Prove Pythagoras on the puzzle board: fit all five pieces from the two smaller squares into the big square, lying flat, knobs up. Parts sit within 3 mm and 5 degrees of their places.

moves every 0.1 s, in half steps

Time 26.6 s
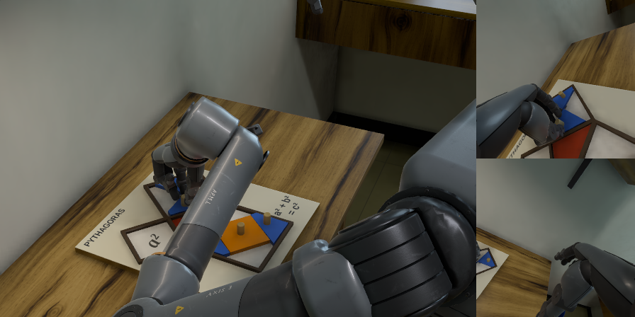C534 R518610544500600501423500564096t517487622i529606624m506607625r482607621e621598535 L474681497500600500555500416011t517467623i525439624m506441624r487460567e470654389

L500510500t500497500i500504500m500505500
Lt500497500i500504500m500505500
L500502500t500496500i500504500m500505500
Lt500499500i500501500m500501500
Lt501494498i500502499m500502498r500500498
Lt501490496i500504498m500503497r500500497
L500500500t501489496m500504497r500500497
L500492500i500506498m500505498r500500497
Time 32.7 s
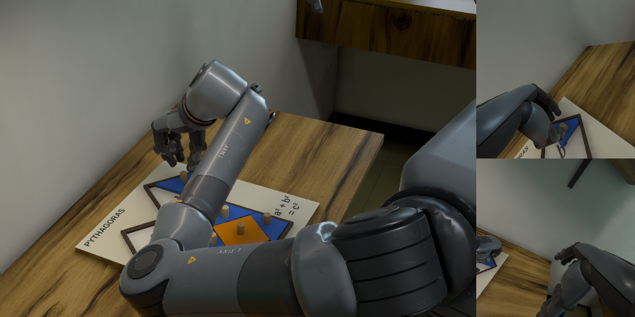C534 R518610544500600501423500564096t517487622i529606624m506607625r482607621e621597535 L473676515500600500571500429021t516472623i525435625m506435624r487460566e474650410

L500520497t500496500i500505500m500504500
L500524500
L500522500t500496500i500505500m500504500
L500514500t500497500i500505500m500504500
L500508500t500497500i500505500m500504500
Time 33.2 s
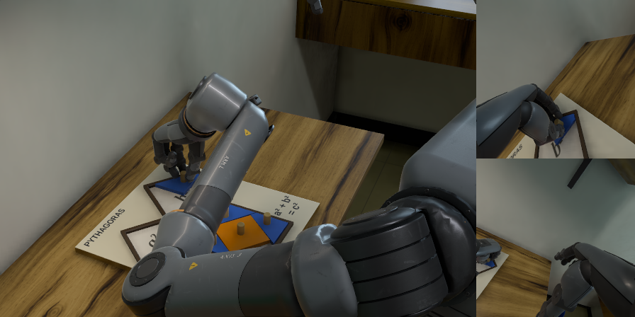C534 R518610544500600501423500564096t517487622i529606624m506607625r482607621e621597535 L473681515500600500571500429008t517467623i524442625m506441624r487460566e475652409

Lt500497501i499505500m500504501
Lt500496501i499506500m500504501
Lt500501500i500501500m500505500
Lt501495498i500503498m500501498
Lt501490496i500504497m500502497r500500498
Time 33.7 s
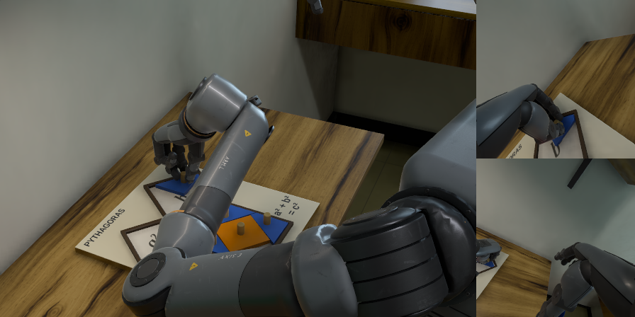C534 R518610544500600501423500564096t517487622i529606624m506607625r482607621e621597535 L473681515500600500571500429005t517466624i524445625m506445624r487460566e475652409

Li500504498r500500497
L500492500m500503499
L502482499t501493498r500500497
L504470495r500500497
L508462487
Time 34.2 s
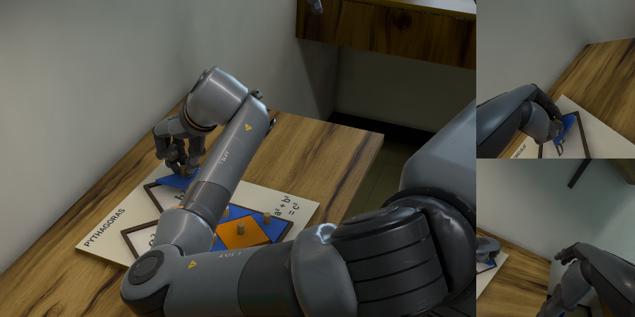C534 R518610545500600501423500564096t517487622i529606624m506607625r482607621e621597535 L473677514500600500571500429004t516464623i524445624m506444624r487459561e475651409

L522470465m500504498r500500497
L538482443e490508463
L548492426e491516450
L555498416t501491497i500506498m500504498r500499498e496522446
L558502412t501490497m500505498e500524446
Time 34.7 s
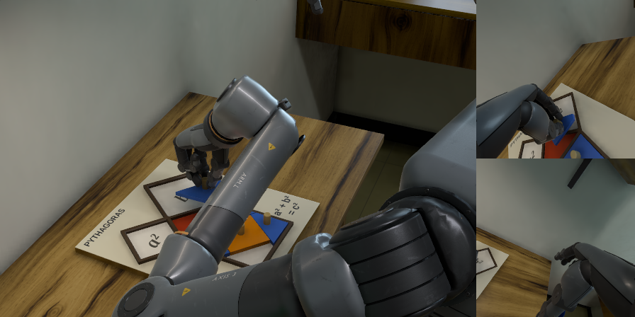C534 R518610544500600500423500564096t517487622i529606624m506607625r482607621e621597535 L485673496500600501571501429003t516464623i524445624m506444624r487459558e473654398

L556500413t501489497i499507498
L556500413r500499499
L557502415
L555502419497498500500r500499499
L551504424e525534463
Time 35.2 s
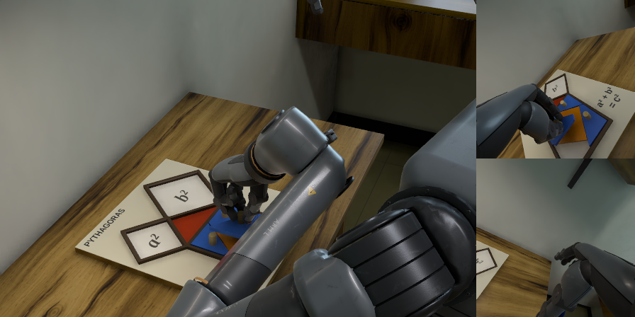C534 R518610544500600500423500564096t517487622i529606624m506607625r482607621e621597535 L500673473500600501571501430003t516464623i524445625m506444624r486457557e475660384

L538512443e561570469
L523520464e587586477
L512520482e563556485
L505516494498500501500e523520491
L500510500
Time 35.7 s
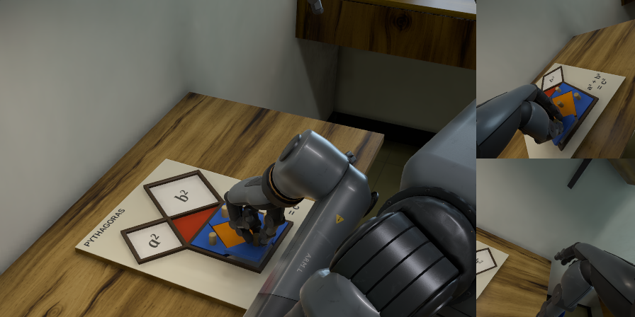C534 R518610544500600501423500564096t517487622i529606624m506607625r482607621e621597535 L505677466500600500571500430003t516464623i524445625m506444624r486457556e489674378

L498506501
hold
L502502499
hold
hold
hold
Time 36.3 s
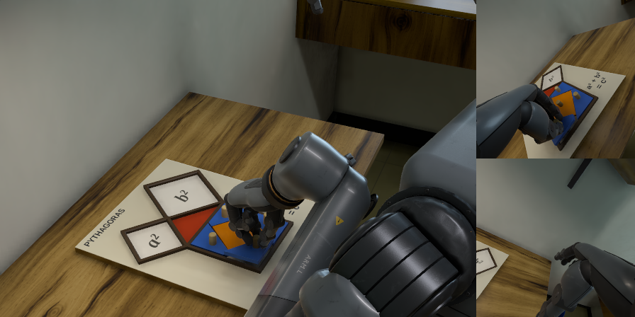C534 R518610544500600501423500564096t517487622i529606624m506607625r482607621e621598535 L505678466500600500571500430003t516464623i524445625m506444624r486457556e489674378

L500500500501500502500
L501500502504502502500
L503500500504502502500
L503502500504502502500
L503506500504502502500
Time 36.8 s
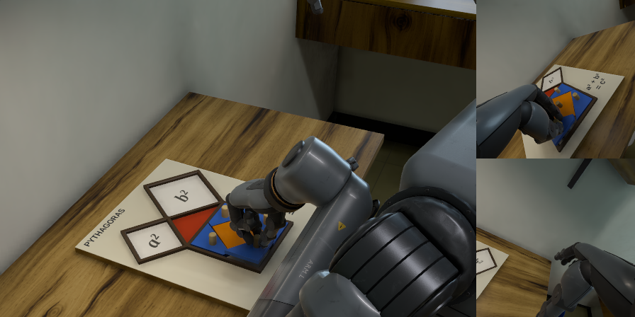C534 R518610544500600501423500564096t517487622i529606624m506607625r482607621e621598535 L505678467498600503570504429003t516464623i524445625m506444624r486457556e488674376

L503508500
L500510500
L498510501
L500510500
L500508500t502492498i500504499m500504498
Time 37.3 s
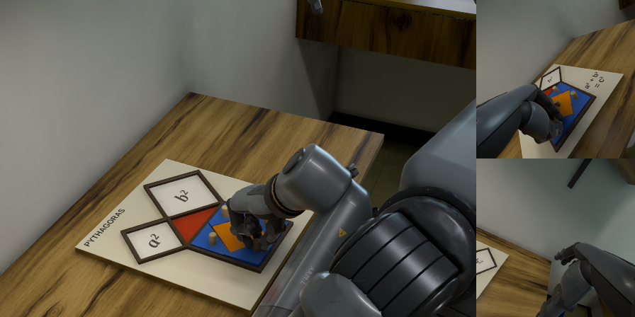C534 R518610544500600501423500564096t517487622i529606624m506607625r482607621e621597535 L505680467498600504570504429002t516463623i524445625m506444624r486457556e489674374

L502506499t501498499i500502499m500502499
L502506499t500501500i500500499m500500499
Lt500502500i500499500m500499500
L500502497t500502500i500498500m500498500
Lt500503500i500498500m500497500
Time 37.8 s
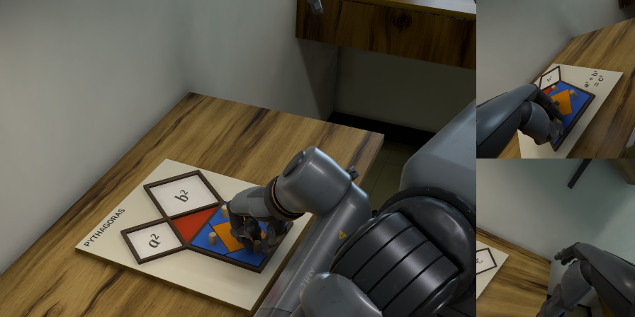C534 R518610545500600501423500564096t517487622i529606624m506607625r482607621e621598535 L505681467498600504570504429008t516466623i524443625m506442624r486457556e489674374

Lt500505500i501493500m500494500r500501502
Lt500505500i501490499m500492500r500501505
Lm500495500r500502506
Li500497500r500502506
L500496500r500501505
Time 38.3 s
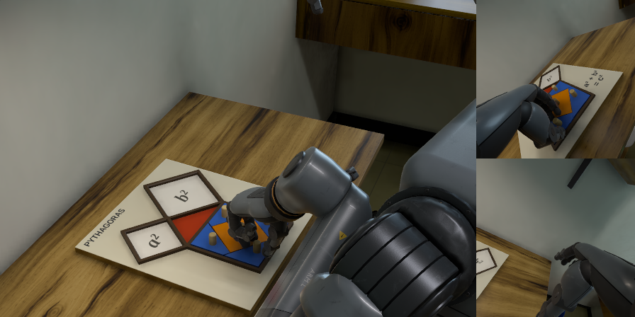C534 R518610544500600501423500564096t517487622i529606624m506607625r482607621e621598535 L505681467498600504570504429021t516471623i525433624m506435624r487460564e489674373

L500490500
L501488502r500500502e516512508
Le547534508
Lr500500501e573546506
Le585546506
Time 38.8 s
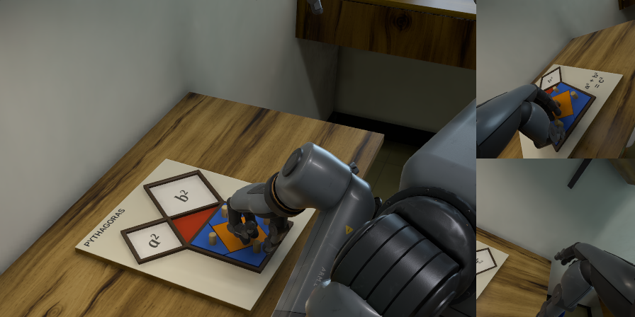C534 R518610544500600501423500564096t517487622i529606624m506607625r482607621e621597535 L505679467498600504570504429021t516472623i525434624m506435624r487460567e498680375

L500502497e586540507
Le589534510
L500498500t501504500i500496500m500496500e582526515
L500486500t501510500i501491500m500490500e547512521
L500474500498502501500t500515500i501486500m500486500e506500523
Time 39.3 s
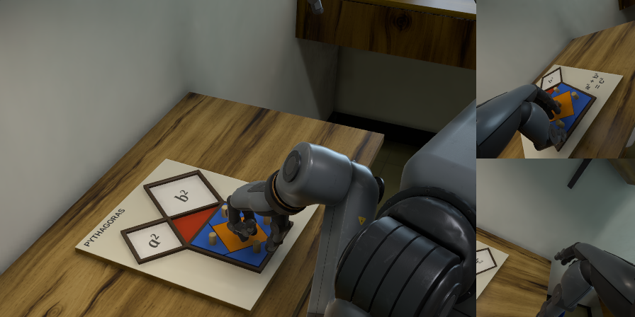C534 R518610544500600501423500564096t517487622i529606624m506607625r482607621e621598535 L505678467498600504570504429034t517478623i526428625m506428624r487460567e518688378

L500466500498504501500t500517500i502484500m500483500e477494526
L500464500499508498500t500518500i502483500m500483500e475494530
L500464500499510498500t500518500i502484500m500483500e483494532
L501464502497512500500t500516500i502483500m500483500
L500470500497512500500t500515498i501486499m500484500
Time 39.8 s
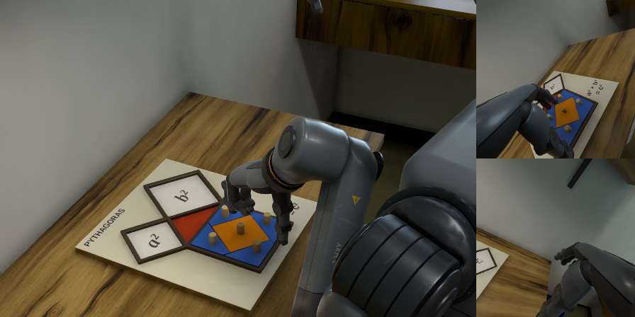C534 R518610544500600501423500564096t517487622i529606624m506607625r482607621e621597535 L505668467498600502563502423089t517506624i529399625m506400625r487460567e514687386

L500476500499512498500m500490500e508498529
L501480502499512498500i500497499e561508537
L500484500497510500500e601510548
L500492500497506500500t500501500e583502537
L500496500497504500500e545498522
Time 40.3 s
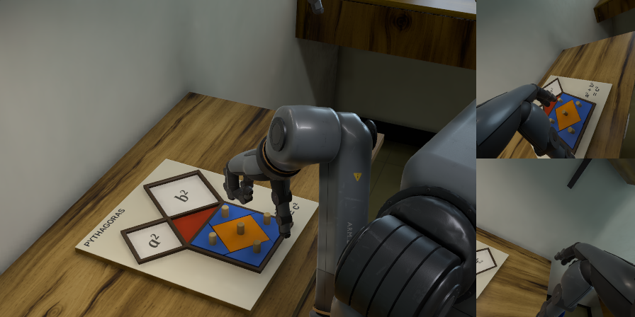C534 R518610545500600501423500564096t517487622i529606624m506607625r482607621e621597535 L505664467500600500557500418096t517513622i529395624m506393625r487460567e529688396

Le520498510
L499500498500502500500
hold
hold
hold
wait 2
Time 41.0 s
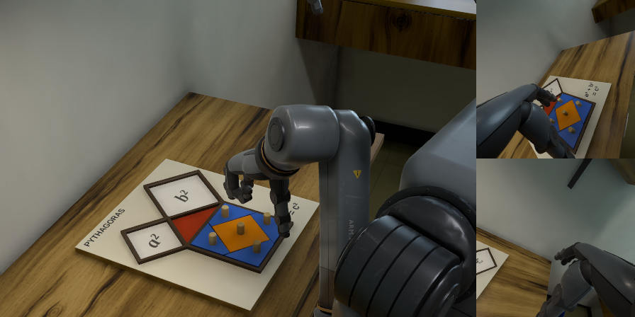C534 R518610544500600501423500564096t517487622i529606624m506607625r482607621e621597535 L505664467500600500555500417096t517513622i529395624m506393625r487460567e531688397

L500494500
R500502500e506488498 L500486500e501486502
Re510478497 L500476500e503474498
R502500499e512472496 L500472500e502468496
Re512470496 L500468500e500466497
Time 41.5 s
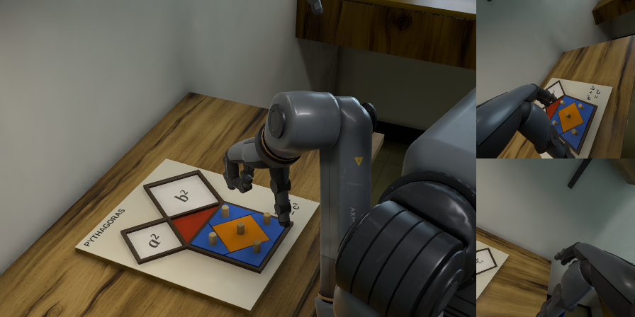C534 R518610544500600501423500564096t517487622i529606623m506607625r482607621e623593534 L505658467500600500555500417096t517513622i529395624m506393625r487460567e532683398

Re512470496 L500466500e499464498
Re510470497 L500464500e499464498
Re509472499 L500468500e500468500
Re508476497 L500472500e500472500
R502498499 L500480500e500480500
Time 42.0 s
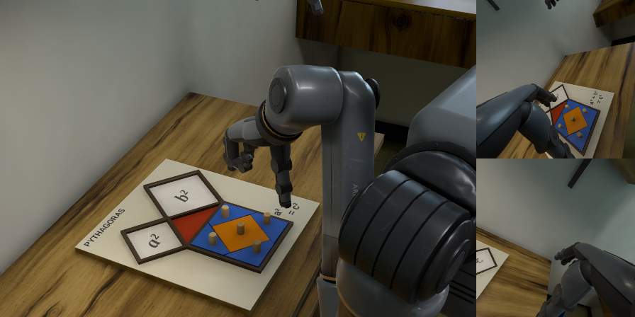C534 R518610544500600501423500564096t517487622i529606623m506607625r482607621e626586534 L505649467500600500555500417096t517513622i529395624m506393625r487460567e532674398

L500490500e500490500
R500500500
hold
hold
hold
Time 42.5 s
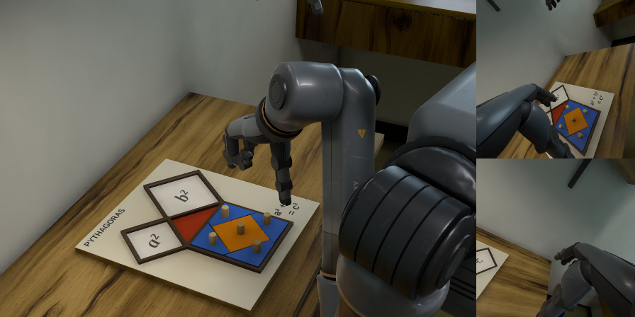C534 R518610545500600501423500564096t517487622i529606623m506607625r482607621e626585534 L505649467500600500555500417096t517513622i529395624m506393625r487460567e532673398

hold
hold
hold
hold
hold
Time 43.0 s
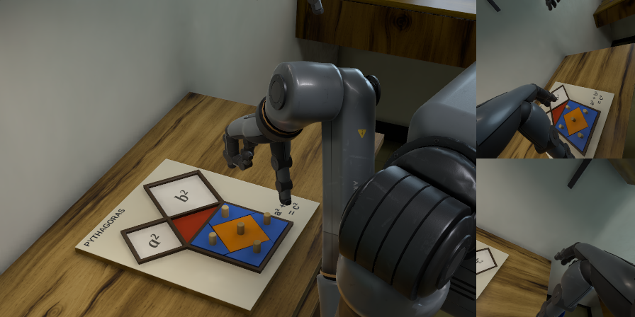C534 R518610544500600501423500564096t517487622i529606623m506607625r482607621e626585534 L505649467500600500555500417096t517513622i529395624m506393625r487460567e532673398

done
